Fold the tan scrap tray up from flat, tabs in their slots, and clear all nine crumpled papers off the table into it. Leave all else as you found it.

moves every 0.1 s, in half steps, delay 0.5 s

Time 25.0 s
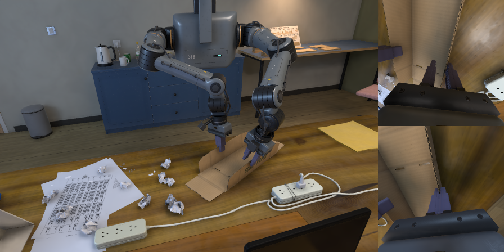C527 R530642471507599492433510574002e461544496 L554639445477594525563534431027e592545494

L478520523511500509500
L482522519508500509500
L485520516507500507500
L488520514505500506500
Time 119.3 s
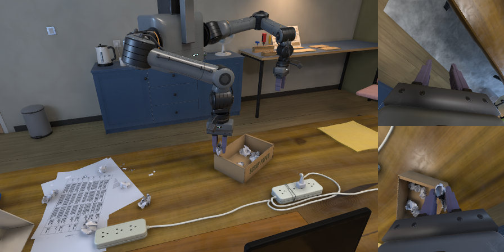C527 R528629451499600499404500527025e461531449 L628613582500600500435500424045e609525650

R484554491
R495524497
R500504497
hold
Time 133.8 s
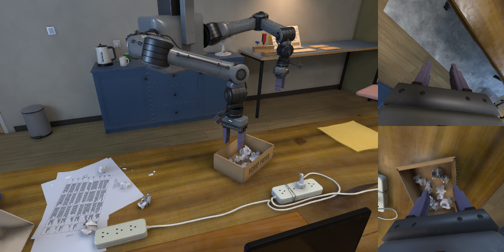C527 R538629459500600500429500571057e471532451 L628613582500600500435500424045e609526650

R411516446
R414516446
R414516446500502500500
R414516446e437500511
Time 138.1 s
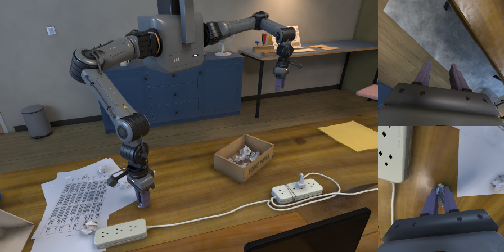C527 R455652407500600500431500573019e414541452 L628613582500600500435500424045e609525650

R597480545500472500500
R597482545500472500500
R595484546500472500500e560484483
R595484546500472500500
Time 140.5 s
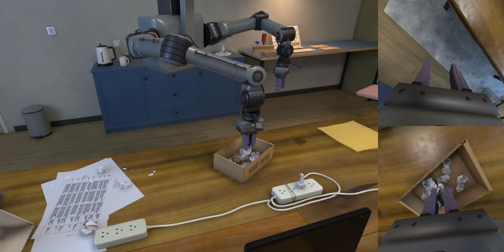C527 R557633457500600500403500474019e488532460 L628613582500600500435500424045e609525650

hold
R496504501
hold
hold
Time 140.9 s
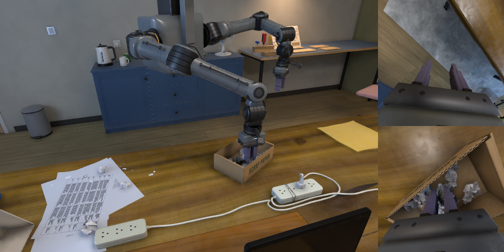C527 R558646456500600500404500473018e493542463 L628613582500600500435500424045e609525650

R497500500500500500540
R497496500500500500540
R497490500500500500540
R499478501500500500539
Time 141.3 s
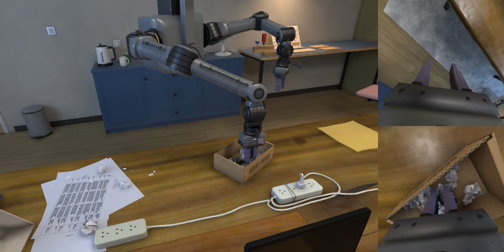C527 R558647456500600500404500473018e493542463 L628613582500600500435500424045e609526650

R498452504
R491430505
R468428494500496500500
R440442476499494499500
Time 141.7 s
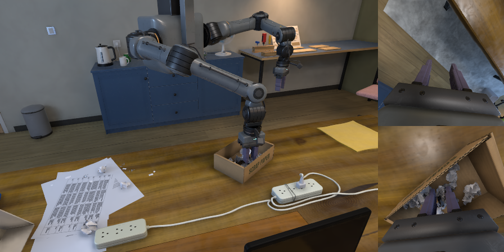C527 R558646456500600500404500473032e493542463 L628613582500600500435500424045e609526650

R422468458499492499500e423464462
R409490447497490500500
R407500444499488499500
R407502444497488497500
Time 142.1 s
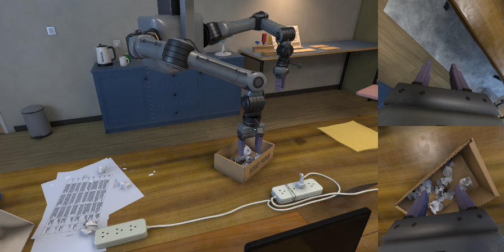C527 R556635457500600499404500473064e490536461 L628613582500600500435500424045e609525650

R404502444496490498500
R405504445496490498500
R407506447496488498500e411492491
R404508450497488500500
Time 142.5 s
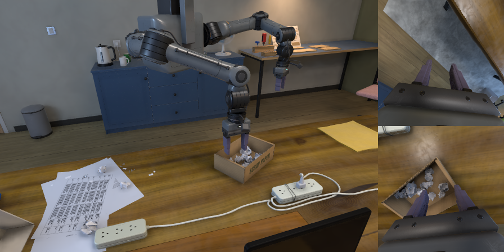C527 R541629448501600498405501467064e474528453 L628613582500600500435500424045e609525650

R404508450497490497500
R404510450497490497500e405520505
R404508450496488498500e407518511
R404508450496488498500e414524515
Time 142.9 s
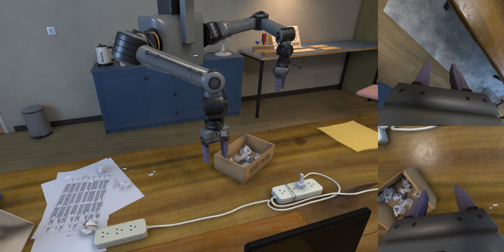C527 R518629435504600495409501458064e452527447 L628613582500600500435500424045e609525650

R404508450496490498500e415526520
R402510448496490498500
R402510448496490498500
R404510450496490498500
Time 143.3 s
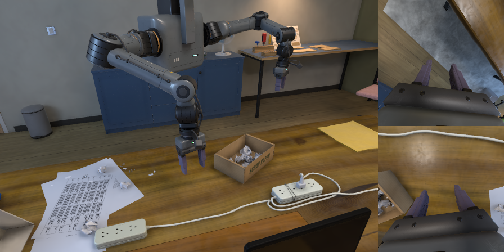C527 R499631425506600493413502452064e432528447 L628613582500600500435500424045e609525650

R406508450497488497500
R405508448497488497500
R402508448496490498500
R404508450496490498500
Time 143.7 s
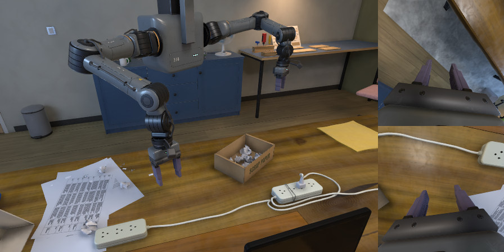C527 R475633412508599491418502443064e414533452 L628613582500600500435500424045e609525650

R405508451496488498500
R404510450496488498500
R404512450496490498500
R406514450496490498500
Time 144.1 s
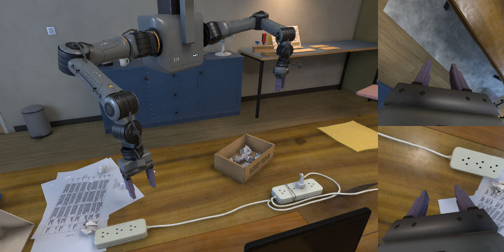C527 R454635401511599489423502436064e402535457 L628613582500600500435500424045e609525650

R416514454496490498500
R428512462497492500500
R459506478497496500500
R488502492
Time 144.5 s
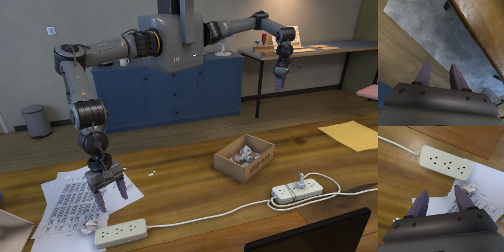C527 R433637390514598488429501430064e396537460 L628613582500600500435500424045e609525650

hold
hold
R503524500500500500524
R503550500
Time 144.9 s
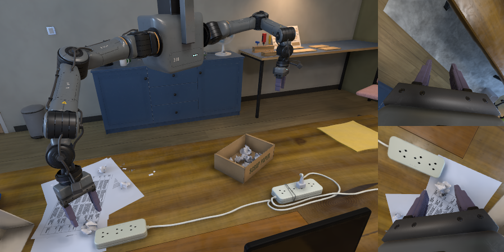C527 R417640381516598487433501426064e399539458 L628613582500600500435500424045e609525650

R503560503
R504552502
R501530501
R500510500
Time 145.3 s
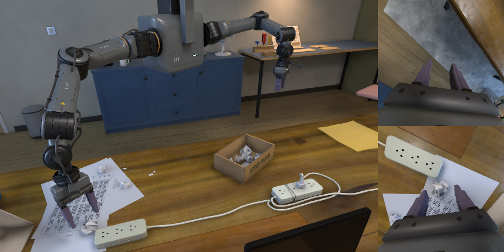C527 R415640380516598486434500425064e399539458 L628613582500600500435500424045e609525650

R499500499
hold
hold
hold
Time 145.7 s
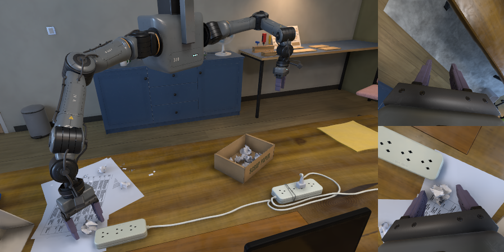C527 R416652381516598487434500425080e404544456 L628613582500600500435500424045e609525650

hold
R500500500500500500460
R500500500500500500460
R500500500500500500460
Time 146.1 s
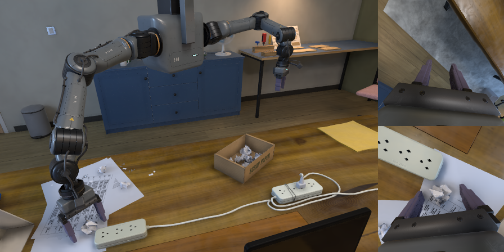C527 R416652380516598486434500425088e404545456 L628613582500600500435500424045e609525650

hold
R500500500500500500460
R500500500500500500460
R500500500500500500460
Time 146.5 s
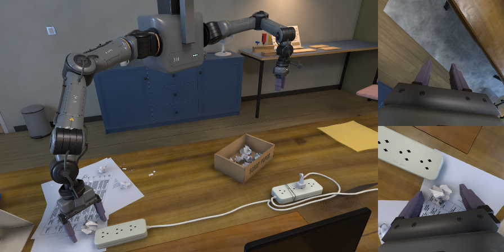C527 R416652380516598486434500425088e404545456 L628613582500600500435500424045e609525650

R500500500500500500490
R500500500500500500490
R500492500500500500490
R501476501500500500490
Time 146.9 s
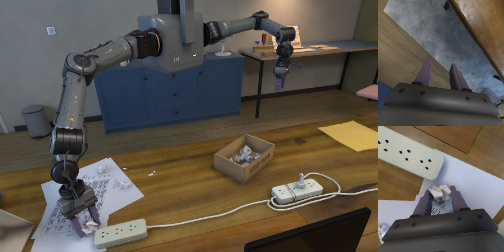C527 R416652380516598486434500425046e404545456 L628613582500600500435500424045e609525650

R508450503501500501467
R519434510
R552448525501500501500
R583472541503500503500
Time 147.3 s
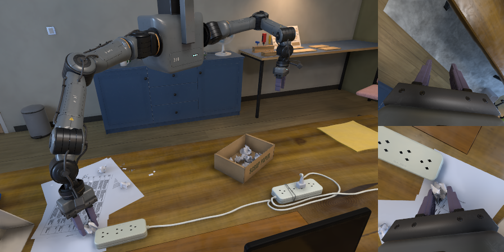C527 R416652380516598486434500425033e404545456 L628613582500600500435500424045e609525650

R599486551
R599488551504502502500
R596490550505502503500
R599490548
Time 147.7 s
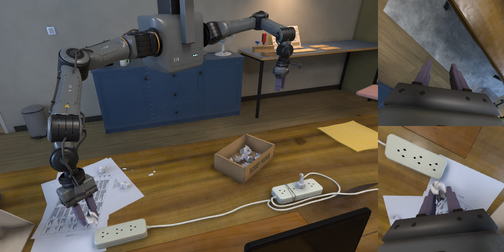C527 R419641382515598486433500425027e400540458 L628613582500600500435500424045e609525650

R599490551503500503500
R598490552504502504500
R598490549
R598490549504500502500e551488476 Le499500501
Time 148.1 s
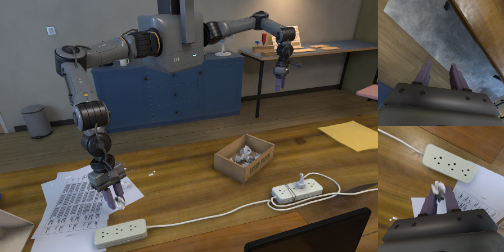C527 R440638393513598488433500426024e397538460 L628613582500600500435500424045e609525650

R596490550505500503500
R598488549
R599490551503502503500
R599490551503502503500
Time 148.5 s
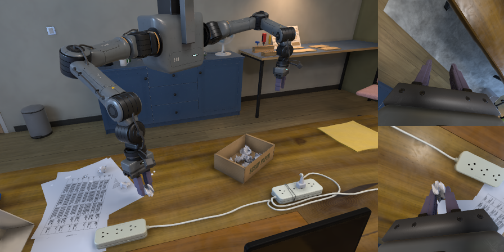C527 R462635404510599490432500427023e403537456 L628613582500600500435500424045e609525650

R598490549503500503500
R596490550503500503500
R598490552505502503500e590492489
R598490549e592490495
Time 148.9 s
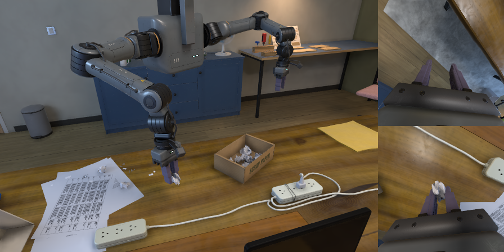C527 R480633414509599492432500427023e415536451 L628613582500600500435500424045e609525650

R598490549503500503500
R595492552503500503500
R591494553503502503500
R589498551503502503500
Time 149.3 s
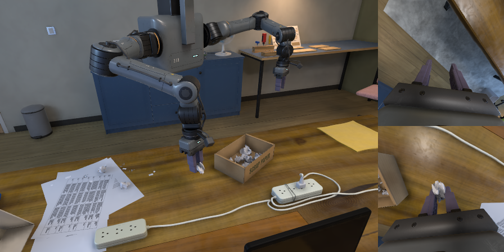C527 R505631426506600495431500427023e432535447 L628613582500600500435500424045e609525650

R588500553503500503500e594488523
R586500554e592484530
R584502551501500501500
R577514547503502503500
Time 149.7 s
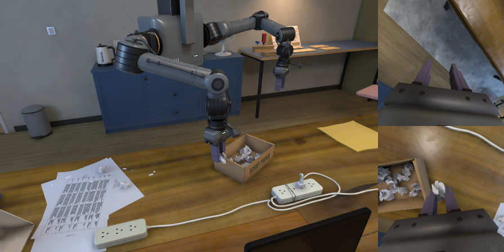C527 R526629438503600497431500428023e453534447 L628613582500600500435500424045e609525650

R552542525
R524568503
R505578488
R499570484
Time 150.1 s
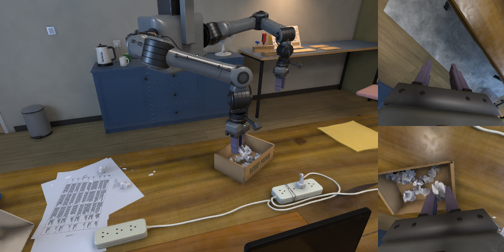C527 R545629449501600499430500428023e473533452 L628613582500600500435500424045e609525650

R500542492
R500514497
hold
hold
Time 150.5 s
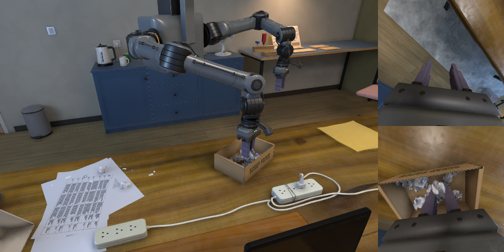C527 R555639453500600500430500429023e487539459 L628613582500600500435500424045e609525650

hold
hold
R500498500500500500537
R500496500
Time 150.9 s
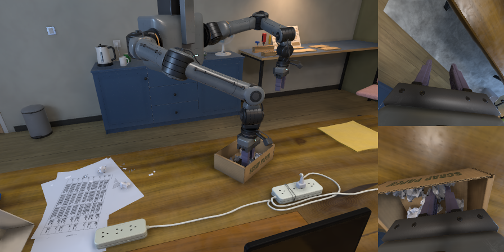C527 R555647452500600500430500429023e489545461 L628613582500600500435500424045e609525650

R500490500
R500480500
R500456506
R495432512
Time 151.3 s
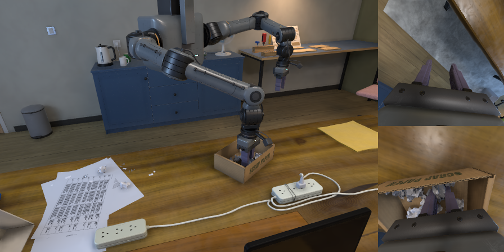C527 R555647452500600500430500429023e489545461 L628613582500600500435500424045e609525650

R474426513
R448438511500502500500
R420464507501506501500e421470463
R401488500501506501500e408484464
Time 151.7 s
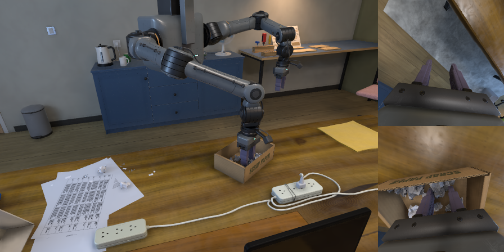C527 R554643452500600500430500429044e488543460 L628613582500600500435500424045e609525650

R395500497501506501500e405494469
R395502497501506501500e402496475
R395502497501506501500e399498480
R395502497500506500500e397498487
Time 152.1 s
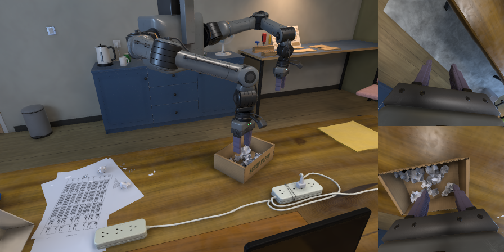C527 R547629455501600499429500430060e480535455 L628613582500600500435500424045e609525650

R395504497500506500500
R395506500501506501500
R395506503501506501500
R395508503500506500500
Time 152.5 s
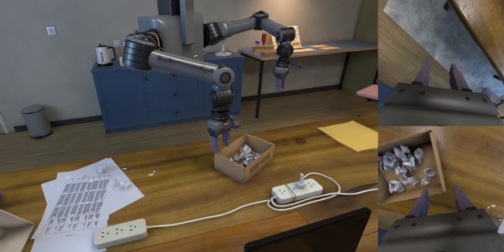C527 R524629454500600500426500433060e459532448 L628613582500600500435500424045e609525650

R395510503500506500500
R395512503
R396512504501506501500
R396512504501506501500
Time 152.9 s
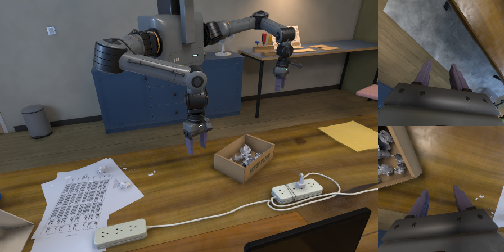C527 R503629454500600500423500436060e436533447 L628613582500600500435500424045e609524650

R395510503500506500500
R394510504500506500500
R394512504500506500500
R396512504500506500500
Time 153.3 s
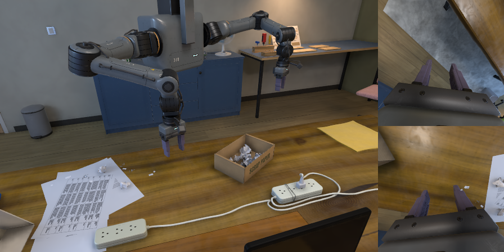C527 R478632454500600500420500440060e413535452 L628613582500600500435500424045e609524650

R396512504500506500500
R396510504501506501500
R396510504500506503500
R398510503499506501500e450486582
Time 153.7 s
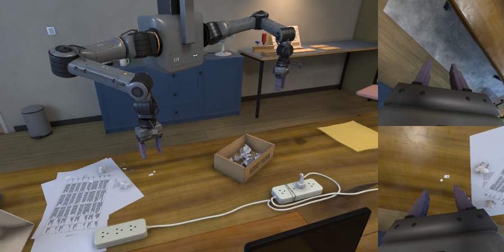C527 R454634455501600500418500443060e390538465 L628613582500600500435500424045e609524650

R395514503500506500500e459482580
R397514502500506500500e468490575
R408514502e477492564
R425514503500504500500e483496550
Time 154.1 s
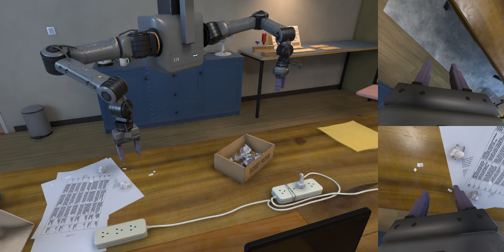C527 R432636456500600501415501447060e372540484 L628613582500600500435500424045e609524650

R457510503e492498526
R487504501
hold
hold
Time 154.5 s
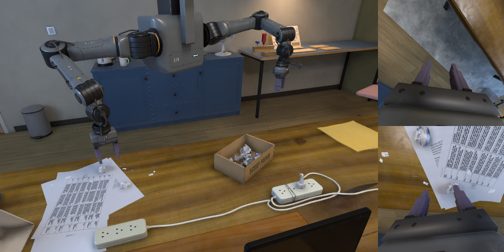C527 R411639457500600500413500451060e363538501 L628613582500600500435500424045e609525650

R500524497499500501516
R502548496
R503556497
R503550497e508512476
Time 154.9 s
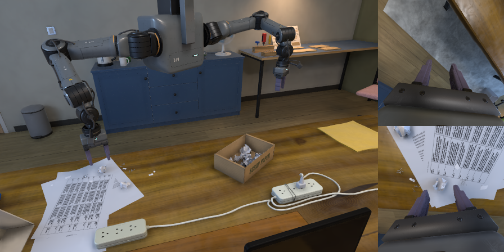C527 R401641457501600500412501452060e361537508 L628613582500600500435500424045e609524650

R500530497
hold
hold
hold
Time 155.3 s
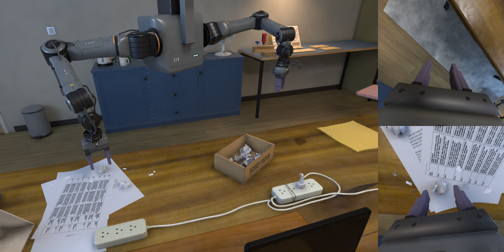C527 R401648457500600500412500452060e362538505 L628613582500600500435500424045e609524650

hold
hold
R500500500500500500460
R500500500500500500460
R500500500500500500460
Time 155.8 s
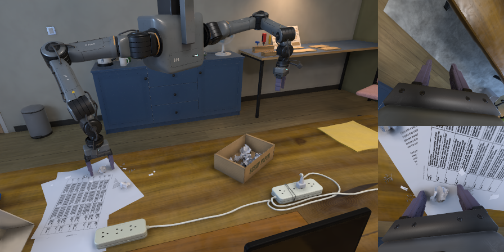C527 R401653456500600500412500452076e363539501 L628613582500600500435500424045e609525650

hold
R500500500500500500460
R500500500500500500460
R500500500500500500460
R500500500500500500490
R500500500500500500490
R500500500500500500490
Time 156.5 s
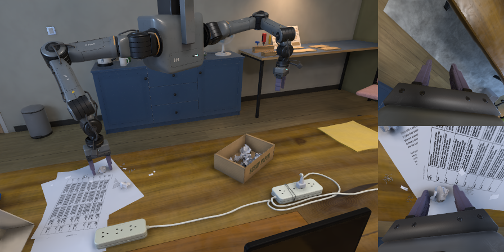C527 R401653456500600500412500452051e363539502 L628613582500600500435500424045e609525650

R500494500500500500490
R500484500500500500490
R504466502501502499490
R510442499500502500490
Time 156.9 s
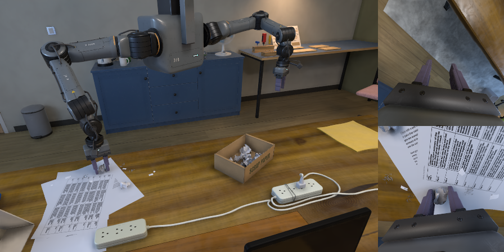C527 R401653456500600500412500452034e363539502 L628613582500600500435500424045e609525650

R533440497500508500490e500496503
R570458494500518500490e513512470
R597474491500524500490
R607484490500526500490
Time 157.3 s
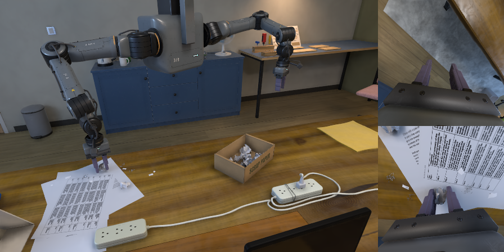C527 R401651456500600500412500452029e363539502 L628613582500600500435500424045e609525650

R605488491503526500500
R602488491501526499500
R604488490500528500500
R605490491500528500500
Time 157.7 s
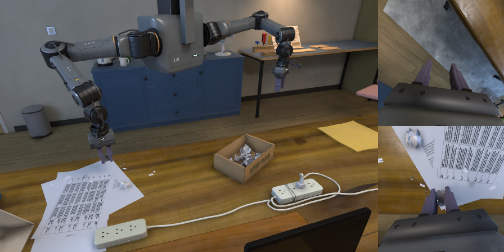C527 R412639455500600499408500461022e363538502 L628613582500600500435500424045e609524650

R605490491500526500500
R604490493500526500500
R602490491500526500500
R602488491501528499500
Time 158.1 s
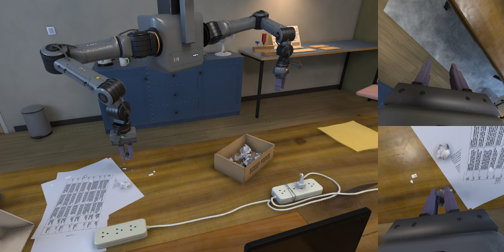C527 R435637454500600500402500480020e372539484 L628613582500600500435500424045e609524650

R604488493500528497500
R604490493499526499500e599492449
R604490493500526500500
R604488490500526500500
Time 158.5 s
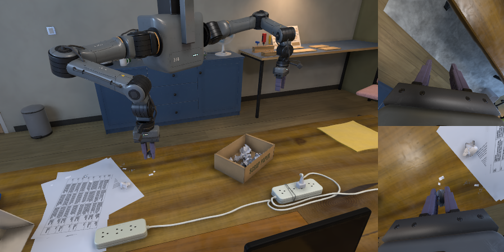C527 R458635452500600500400500500020e389539465 L628613582500600500435500424045e609524650

R604488490500526500500
R604490493500526500500e603484480
R602490494500526500500e607480490
R601492495499526499500e602478497
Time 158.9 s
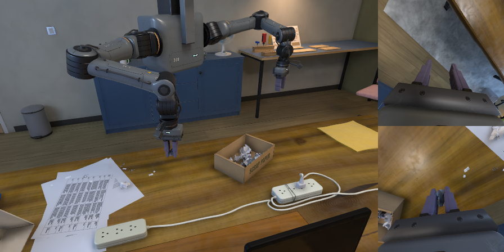C527 R481632450500600500402500520020e410538453 L628613582500600500435500424045e609524650

R598496501499524499500e600478504
R598496504499522499500e597486509
R596498505500522500500
R596500505500522500500
